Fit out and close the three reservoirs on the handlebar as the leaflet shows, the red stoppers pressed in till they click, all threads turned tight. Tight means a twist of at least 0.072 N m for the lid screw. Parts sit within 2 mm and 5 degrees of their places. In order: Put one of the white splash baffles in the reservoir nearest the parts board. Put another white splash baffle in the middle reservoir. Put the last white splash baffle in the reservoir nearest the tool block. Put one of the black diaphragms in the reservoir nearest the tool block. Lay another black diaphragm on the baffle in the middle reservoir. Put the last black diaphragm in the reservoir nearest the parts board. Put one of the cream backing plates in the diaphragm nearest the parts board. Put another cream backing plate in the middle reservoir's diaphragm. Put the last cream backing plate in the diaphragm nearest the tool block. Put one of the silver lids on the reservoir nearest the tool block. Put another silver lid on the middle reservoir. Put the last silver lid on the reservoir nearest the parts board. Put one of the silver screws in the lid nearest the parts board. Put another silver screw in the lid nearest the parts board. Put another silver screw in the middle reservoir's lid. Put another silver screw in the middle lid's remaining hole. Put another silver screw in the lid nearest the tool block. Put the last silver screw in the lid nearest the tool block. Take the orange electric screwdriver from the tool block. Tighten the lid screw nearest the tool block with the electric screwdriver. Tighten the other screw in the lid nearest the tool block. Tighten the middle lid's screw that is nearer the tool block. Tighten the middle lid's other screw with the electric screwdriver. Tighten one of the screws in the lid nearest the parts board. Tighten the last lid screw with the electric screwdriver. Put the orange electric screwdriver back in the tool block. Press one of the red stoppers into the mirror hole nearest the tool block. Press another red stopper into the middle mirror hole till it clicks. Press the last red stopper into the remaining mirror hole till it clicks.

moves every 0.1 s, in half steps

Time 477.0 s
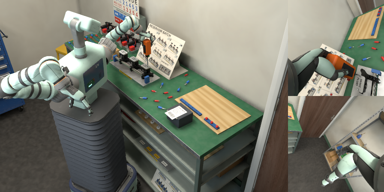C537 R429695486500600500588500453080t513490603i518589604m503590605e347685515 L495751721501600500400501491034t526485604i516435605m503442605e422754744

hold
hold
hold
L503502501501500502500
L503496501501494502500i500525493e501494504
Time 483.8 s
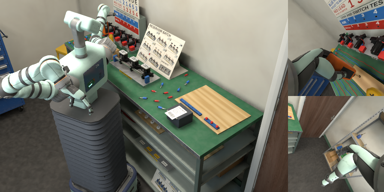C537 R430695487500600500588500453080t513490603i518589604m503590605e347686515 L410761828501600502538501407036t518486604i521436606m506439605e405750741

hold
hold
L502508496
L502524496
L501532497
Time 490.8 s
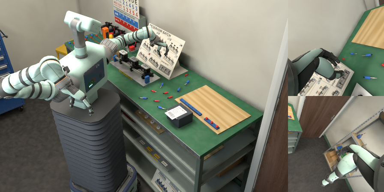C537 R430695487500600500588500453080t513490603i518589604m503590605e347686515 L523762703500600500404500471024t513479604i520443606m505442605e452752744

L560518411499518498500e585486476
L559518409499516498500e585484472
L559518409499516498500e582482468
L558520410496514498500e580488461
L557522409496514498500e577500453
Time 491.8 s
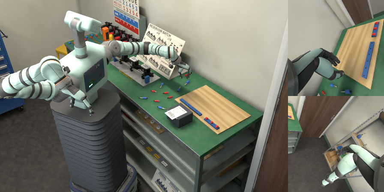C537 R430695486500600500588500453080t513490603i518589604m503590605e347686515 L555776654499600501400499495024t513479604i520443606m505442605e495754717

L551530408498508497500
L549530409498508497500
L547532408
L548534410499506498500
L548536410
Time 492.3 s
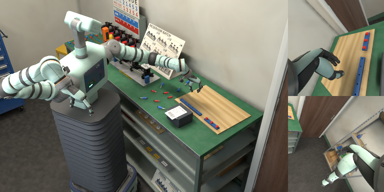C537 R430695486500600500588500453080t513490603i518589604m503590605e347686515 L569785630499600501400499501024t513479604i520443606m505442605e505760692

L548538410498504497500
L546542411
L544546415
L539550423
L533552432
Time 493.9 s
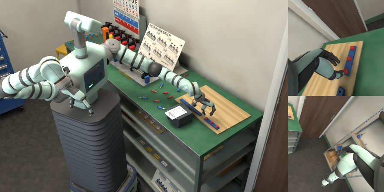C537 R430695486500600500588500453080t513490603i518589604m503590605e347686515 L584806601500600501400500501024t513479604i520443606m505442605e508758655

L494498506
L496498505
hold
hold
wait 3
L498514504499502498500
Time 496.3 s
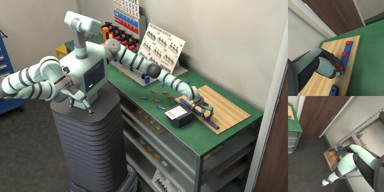C537 R430695486500600500588500453080t513490603i518589604m503590605e347686515 L583814602501600500400501502012t513475605i520450606m505451606e506761655

L498494501i499501500
L498492501
L499486503t500499500
L498480504
L498476504
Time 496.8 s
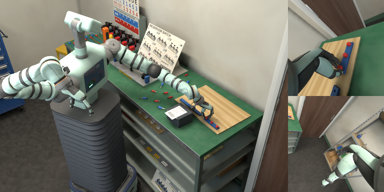C537 R430695486500600500588500453080t513490603i518589604m503590605e347686515 L583811602501600500400501502012t513475604i520450606m505451606e507760656

L498474501
L498478501
L498484501498500501500
L499490503
hold
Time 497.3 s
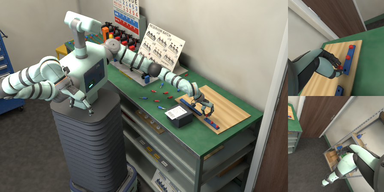C537 R430695486500600500588500453080t513490603i518589604m503590605e347686515 L583807602500600499400500502012t513475604i520450606m505451606e507759656

hold
hold
L497476509
L493452519
L488438542500498500500e510494554
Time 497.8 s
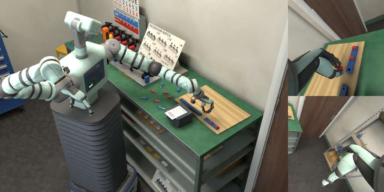C537 R430695486500600500588500453080t513490603i518589604m503590605e347686515 L583802604500600500400500502012t513475604i520450606m505451606e508759660

L482430566
L478434582500498500500
L475440592500496500500
L471448597
L470454598499498503500
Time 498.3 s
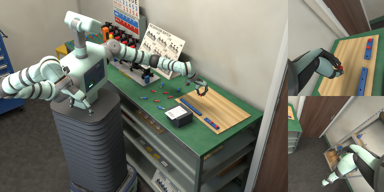C537 R430695486500600500588500453080t513490603i518589604m503590605e347686515 L576785628502600499400502499012t513475604i520450606m505451606e508760683

L468458599
L466462600501498502500
L465464601501496502500
L462466601
L459468600499498503500
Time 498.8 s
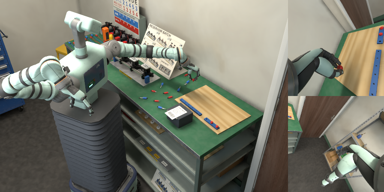C537 R430695486500600500588500453080t513490603i518589604m503590605e347686515 L566775655502600499400502497012t513475604i520450606m505451606e500756708

L459470600499498503500
L456472600501496502500
L452472597
L448474595
L445476593500498500500e421478565
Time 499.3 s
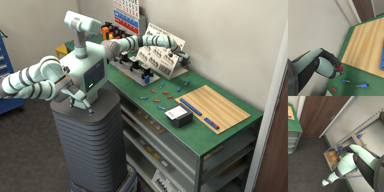C537 R430695486500600500588500453080t513490603i518589604m503590605e347686515 L554768681502600499400502495012t513475604i520450606m505451606e483746731

L442476592e418500553
L439480592499496503500e419518540
L435482590e419526531
L432484589e418528524
L430486586503496501500e416530518
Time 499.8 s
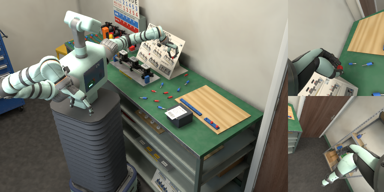C537 R430695487500600500588500453080t513490603i518589604m503590605e347686515 L537764706502600498400502493012t513475604i520450606m505451606e459752742

L425488582e417528513
L421488580501496502500e416522508
L420490578e415522502
L418492575e414520498
L416494572499496503500e413518493
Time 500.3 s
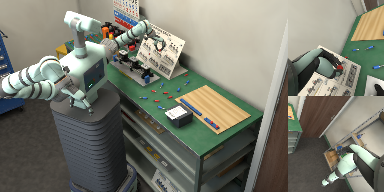C537 R430695487500600500588500453080t513490603i518589604m503590605e347686515 L517761725502600498400502491012t513475604i520450606m505451606e436760743

L413496568e416518487
L411496565e416516482
L409500562501498502500e417514477
L406500561501496502500e419512473
L405502559e425512468
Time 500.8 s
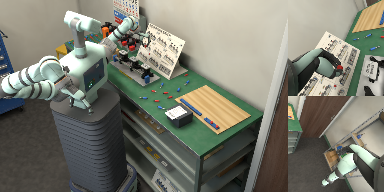C537 R430695487500600500588500453080t513490603i518589604m503590605e347686515 L490761744502600498401502489012t513475604i520450606m505451606e413765737

L406506557e433512465
L406510554498496501500e438512462
L406516554e441512460
L405524552e449514457
L407532548501498502500e461518456
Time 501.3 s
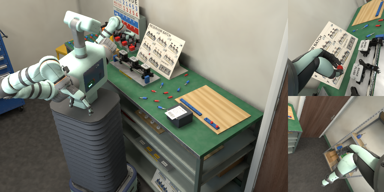C537 R430695487500600500588500453080t513490603i518589604m503590605e347686515 L467765757503600498401503487012t513475604i520450606m505451606e397769726

L414546544501496502500e471526454
L422560538e486534454
L438572530498496501500e501542456
L456578520e514548457
L476568511e518540466
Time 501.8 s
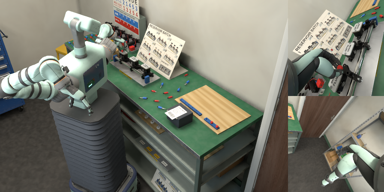C537 R429695487500600500588500453080t513490603i518589604m503590605e347686515 L447784766503600497401503485012t513475604i520450606m505451606e395779714

L492548506e519528478
L498524501
hold
L502500499
hold
hold
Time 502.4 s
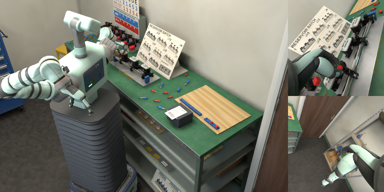C537 R430695487500600500588500453080t513490603i518589604m503590605e347686515 L446789767503600498401502484012t513475604i520450606m505451606e397783711

hold
L503498498
hold
hold
hold
L503498501
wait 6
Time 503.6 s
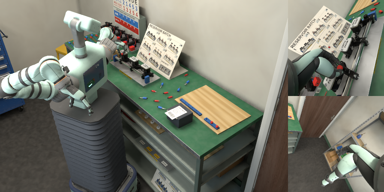C537 R430695487500600500588500453080t513490603i518589604m503590605e347686515 L446789767503600497401502484012t513475604i520450606m505451606e398783711

L504506499501498502500
L506514501
L504512502
L503508501
L502508499
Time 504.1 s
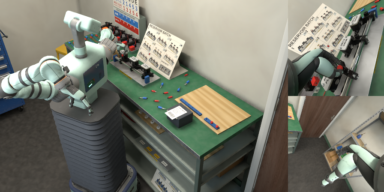C537 R430695487500600500588500453080t513490603i518589604m503590605e347686515 L447792767502600498401502484012t513475604i520450606m505451606e399785710

L502508499
hold
hold
hold
Lt500499500
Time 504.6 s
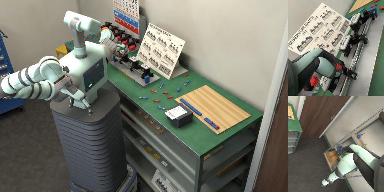C537 R430695487500600500588500453080t513490603i518589604m503590605e347686515 L447793767502600498401502483012t513475604i520450606m505451606e400786709

Lt500499500i500501500
Lt500501500i500499500m500499500
Lt500502500i500498500m500498500
Lt500503500i500497500m500497500
Lt500504500i500496500m500496500
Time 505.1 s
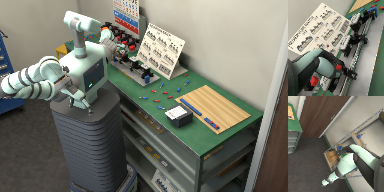C537 R430695487500600500588500453080t513490603i518589604m503590605e347686515 L447793767502600498401502484016t513477605i520448606m505448606e400786709

Lt500504500i500493500m500493500
Lt500501500i500495500
hold
Lm500499500
hold
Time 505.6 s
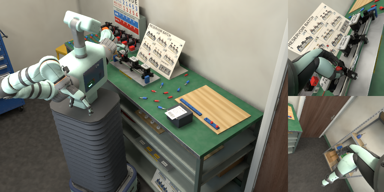C537 R430695487500600500588500453080t513490603i518589604m503590605e347686515 L447793767502600498401502484024t512479605i520442606m505442606e400786709

hold
hold
hold
L501498502494504499500
L499498503489508498500
L501500504483510497500
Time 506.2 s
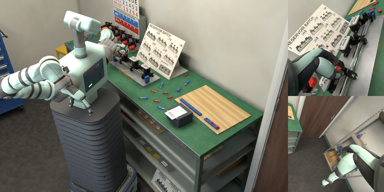C537 R430695486500600500588500453080t513490603i518589604m503590605e347686515 L447793767503600494401502486024t512479605i520442606m505442606e399784711

L502500506481512496500
L502498506478512496500
L501498504477514494500
L501500504479514495500e502478528
L501500504483510497500
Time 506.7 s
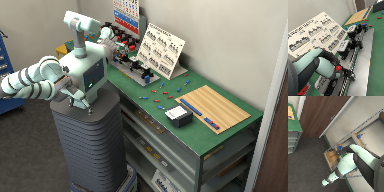C537 R429695487500600500588500453080t513490603i518589604m503590605e347686515 L447794768505596473400505498024t512479605i520442606m505442606e397777719

L502498503486508497500
L501498502489506498500
L502498503494504499500
L502500503497502499500
hold
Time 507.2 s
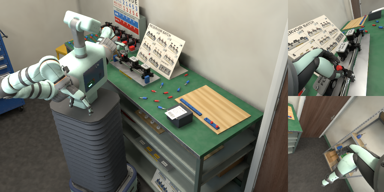C537 R430695487500600500588500453080t513490603i518589604m503590605e347686515 L447794769505593464400507503024t512479605i520442606m505442606e398774722

hold
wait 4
Lt500495500i500507500m500506500
hold
Lt500495500i500507500m500506500
Lt500495500i500507500m500506500
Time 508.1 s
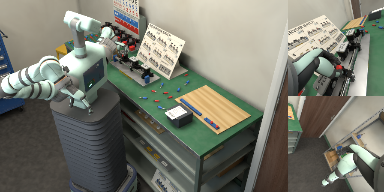C537 R430695487500600500588500453080t513490603i518589604m503590605e347686515 L447794769505593464400507503014t513474605i520449606m505448606e398774722

Lt500495500i500507500m500506500
Lt500499499i500503499m500501499
L500498500
hold
hold
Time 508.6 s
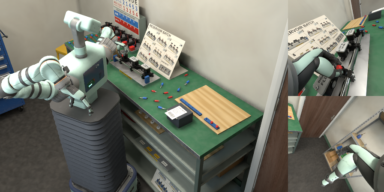C537 R430695487500600500588500453080t513490603i518589604m503590605e347686515 L447794769505593464400507503011t513474604i520451606m505449605e398773722

hold
L500494500507498500500
L500488500514496500500t501498500
L502488496523494502500
L502488492530492501500
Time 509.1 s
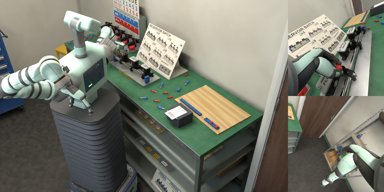C537 R430695487500600500588500453080t513490603i518589604m503590605e347686515 L447793769506597474400506501012t513474604i520451606m505449605e397776720

L502490489534492501500e512542461
L504492488534492501500
L505496489534490501500
L503498491534490501500
L502498492533492502500
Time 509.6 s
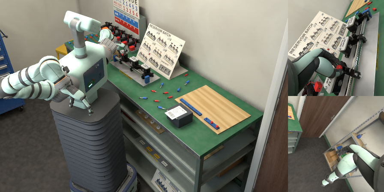C537 R430695487500600500588500453080t513490603i518589604m503590605e347686515 L447792767506599508400507494011t513474605i520451606m505449605e402788708

L502500492527494501500e534536460
L502500496517496500500
hold
hold
hold
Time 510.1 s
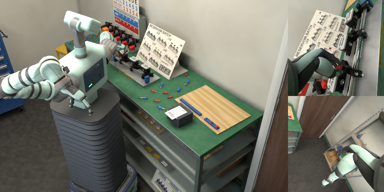C537 R430695486500600500588500453080t513490603i518589604m503590605e347686515 L447792767505597522401507491011t513474605i520451606m505449605e407793702

L502498499
hold
hold
hold
L501502502498500504500
L502506503494502506500
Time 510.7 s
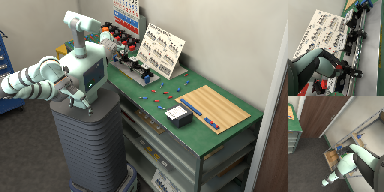C537 R430695486500600500588500453080t513490603i518589604m503590605e347686515 L447792767504598521401506491011t513474605i520451606m505449605e406792703

L501508502
L501508502
L503506501
L502506499
hold
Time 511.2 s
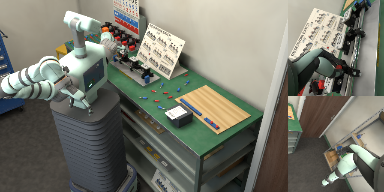C537 R430695486500600500588500453080t513490603i518589604m503590605e347686515 L447795767503598519400504492011t513474605i520451606m505449605e407792702

L503500501501500502500
hold
L500498500
hold
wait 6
Lt500499500i500501500
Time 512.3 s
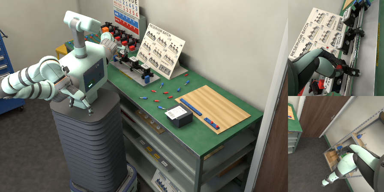C537 R430695487500600500588500453080t513490603i518589604m503590605e347686515 L447795767502598520400504492011t513474605i520451606m505450605e407793702

Lt499500500i500501500
Lt500501500i500499500m500499500
Lt500502500i500498500m500498500
Lt500503500i500497500m500497500
Lt500503500i500497500m500496500
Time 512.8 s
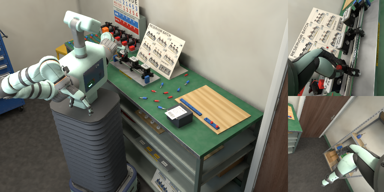C537 R430695487500600500588500453080t513490603i518589604m503590605e347686515 L447795767502598520400504492016t513477605i521449606m505447605e407793702

Lt500504500i500492500m500495500
Lt500502500
Li499496499
Lm500499500
hold
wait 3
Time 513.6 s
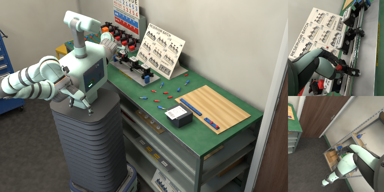C537 R430695487500600500588500453080t513490603i518589604m503590605e347686515 L447795767502598520400504492024t513479605i520443605m505443605e407793702

L501490502488496501500
L502484503477492501500
L502482503472490502500
L503482505475490502500e479470533
L511488505486494500500
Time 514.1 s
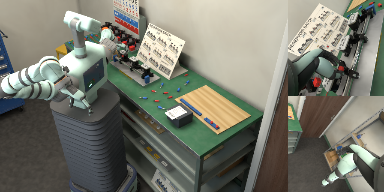C537 R429695487500600500588500453080t513490603i518589604m503590605e347686515 L447792767500600502401500485024t513479605i520443605m505443605e401786710

L519494504
L522496504
L522498504
L514500503
L506502501
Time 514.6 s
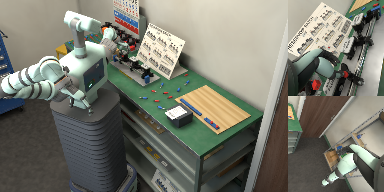C537 R430695487500600500588500453080t513490603i518589604m503590605e347686515 L452791768500600500401500484024t513479605i520443605m505443605e403786712

L500506500
L500510500
L500518500
L503524501
L502528503
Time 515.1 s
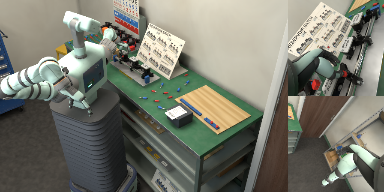C537 R429695486501600501588500453080t513490603i518589604m503590605e347686515 L452792768500600500401500484023t512478604i520443605m505443605e404786712

L503532505
hold
Lt502503501
L504522507t503503502
L503510505t503503502e506510491
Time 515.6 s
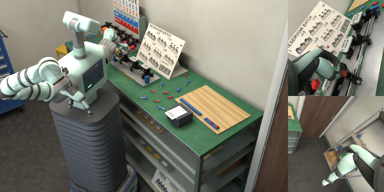C537 R429695486501600501588500453080t513490603i518589604m503590605e347685515 L452792768499600500401499484023t512478603i520443605m505443605e404786712

L503500505t502503502
L501492502
L492492496t501503501
L483492492t500501500
L479494495t499499499
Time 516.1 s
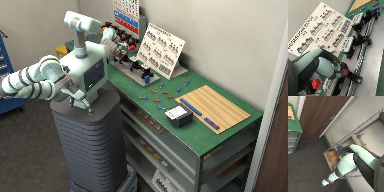C537 R430695487500600500588500453080t513490603i518589604m503590605e347686515 L450791768500600500401500484026t514481605i520443605m505443605e402785711

L481498496t499498499
L489506498
L498512501t499499500
L503516501
L502514499e513512494
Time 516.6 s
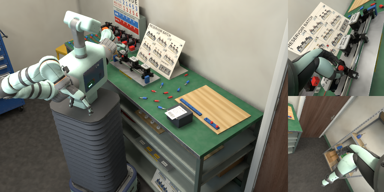C537 R430695487500600500588500453080t513490603i518589604m503590605e347686515 L447794767500600500401500484024t513479604i520443605m505443605e401786709

L502506499
hold
hold
Lt500495500i500504500m500505500
hold
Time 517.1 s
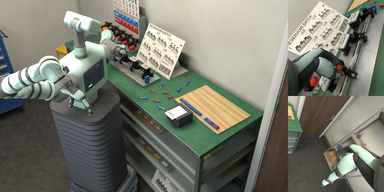C537 R430695487500600500588500453080t513490603i518589604m503590605e347686515 L447795767500600500401500484022t513478605i520443605m505444605e402787709

Lt500495500i500504500m500505500
Lt500495500i500504500m500505500
Lt500501500i500504500m500505500
Lt500501500i500504500m500505500
Li500504500m500503500
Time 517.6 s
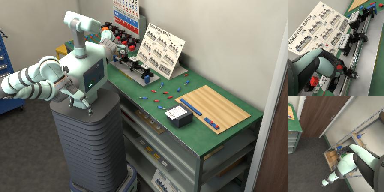C537 R430695487500600500588500453080t513490603i518589604m503590605e347686515 L447795767500600500401500484012t513476605i520450605m505451606e402787709

Li500504500m500499500
Lt500496499i500501500m500502499
Lt500495499
hold
L500496500i500501499
L500494500
L502492499
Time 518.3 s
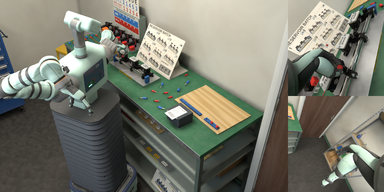C537 R430695487500600500588500453080t513490603i518589604m503590605e347686515 L447794767500600500401500484011t513474605i520450605m505451606e402787709

L502492499
hold
L502494499
hold
hold
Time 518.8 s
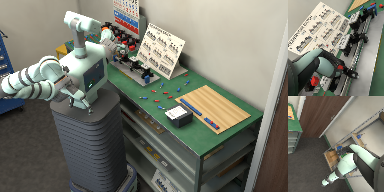C537 R430695487500600500588500453080t513490603i518589604m503590605e347686515 L447794767500600500401500484011t513474605i520451605m505452606e401787709

hold
Lt500499500i500501500m500501500
Lt500501500i500499500m500499500
hold
Lt500502500i500498500m500498500
Lt500502500i500497500m500497500
Lt500503500i500496500m500497500
Lt500504500i500494500m500492500
Lt500502500m500494500
hold
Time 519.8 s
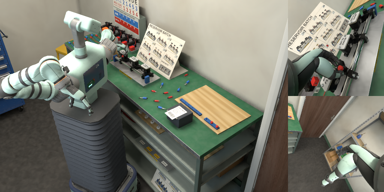C537 R430695487500600500588500453080t513490603i518589604m503590605e347686515 L447793767500600500401500484023t512479605i520444605m506444606e401787709

hold
L500486500
L500464500
L503452501
L503452501e484472523
